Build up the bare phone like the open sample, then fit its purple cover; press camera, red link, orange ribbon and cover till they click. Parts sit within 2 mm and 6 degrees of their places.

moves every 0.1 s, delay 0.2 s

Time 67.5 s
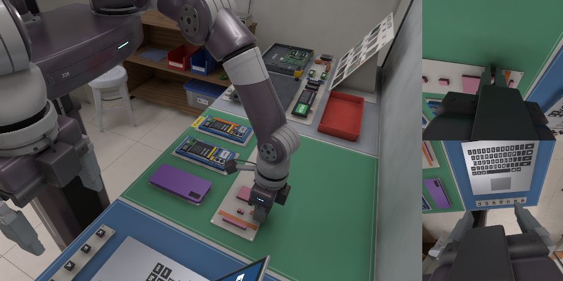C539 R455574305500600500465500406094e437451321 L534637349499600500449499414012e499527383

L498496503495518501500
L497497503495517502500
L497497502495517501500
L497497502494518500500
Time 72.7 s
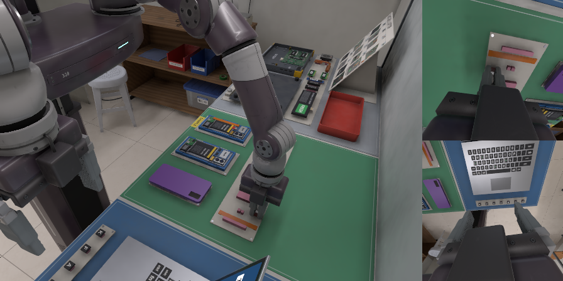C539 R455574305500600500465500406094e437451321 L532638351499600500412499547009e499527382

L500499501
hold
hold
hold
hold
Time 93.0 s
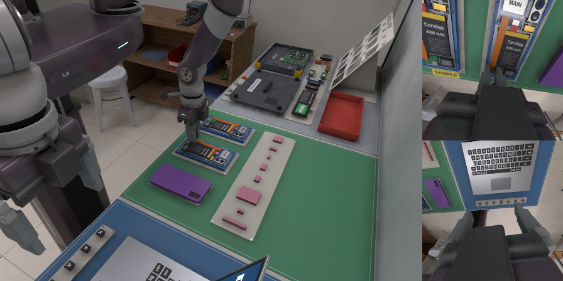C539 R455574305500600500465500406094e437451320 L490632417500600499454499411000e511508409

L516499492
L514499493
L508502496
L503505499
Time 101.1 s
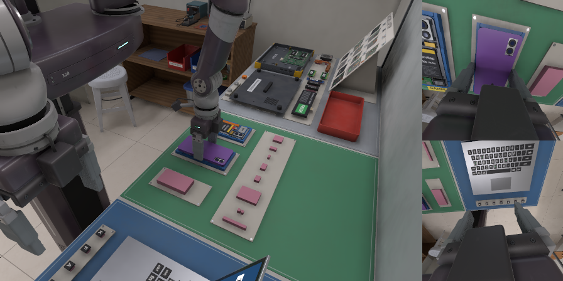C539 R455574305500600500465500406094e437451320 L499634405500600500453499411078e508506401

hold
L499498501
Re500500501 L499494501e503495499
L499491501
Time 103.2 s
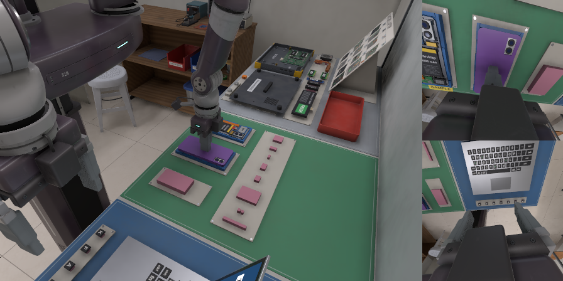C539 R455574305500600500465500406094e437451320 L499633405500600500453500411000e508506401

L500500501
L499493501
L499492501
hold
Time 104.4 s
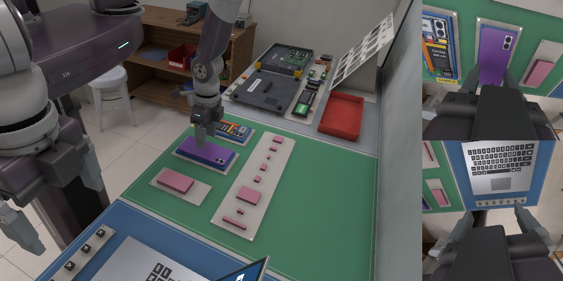C539 R455574305500600500465500406094e437451321 L499620405500600500453500411069e505490403

L498470501
L499479501
L500489500
hold
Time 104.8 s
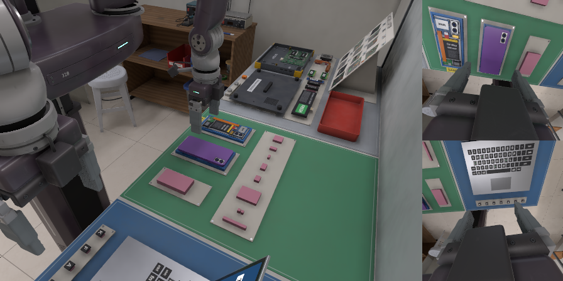C539 R455574305500600500465500406094e437451321 L499606405500600499453500411094e501478405

L499499501
hold
hold
hold
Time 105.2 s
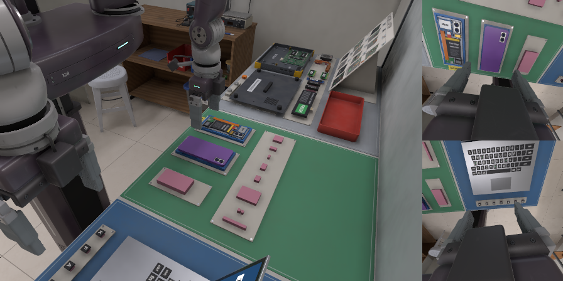C539 R455574305500600500465500406094e437451321 L499604405500600500453500411094e499476405

hold
hold
hold
hold
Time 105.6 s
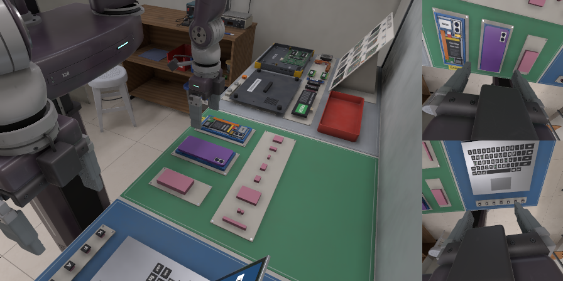C539 R455574305500600500465500406094e437451321 L499604405500600500453500411094e499476406

hold
hold
hold
hold
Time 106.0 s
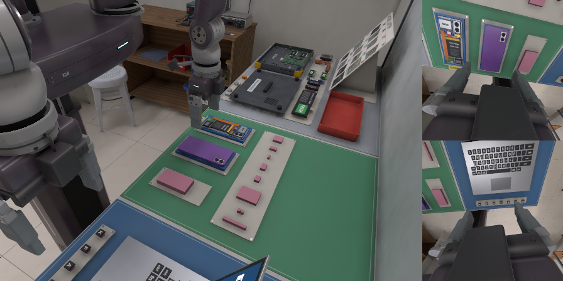C539 R455574305500600500465500406094e437451321 L499604405500600500453500411094e499476406

done
